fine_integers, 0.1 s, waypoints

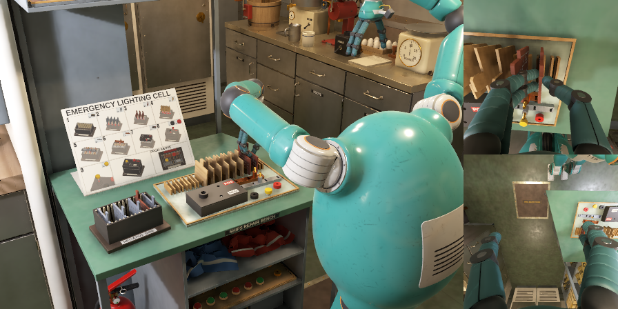R 328 -271 457, 0 0 -100, 0 100 0, 126, tips 0 -75 146, 12 74 147, -12 74 147. L 554 29 77, 0 4 -100, -7 -100 -4, 4, tips 0 11 145, 12 -11 147, -12 -11 147. Base. Camera -717 938 843, 75 -49 -45, -55 -83 -1
32827,-27059,45725,-12,-31404,-16,12610,0,-7490,14558,1152,7365,14673,-1151,7365,14673,55426,2867,7666,-30952,1054,89,440,0,1088,14537,1151,-1052,14664,-1152,-1072,14660,0,0,0

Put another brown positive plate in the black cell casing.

32881,-27140,45805,-27,-31418,-28,12610,0,-7487,14560,1151,7360,14675,-1151,7360,14675,55427,2866,7653,-30955,1057,87,0,0,726,14538,1151,-691,14662,-1152,-706,14659,-74,43,1
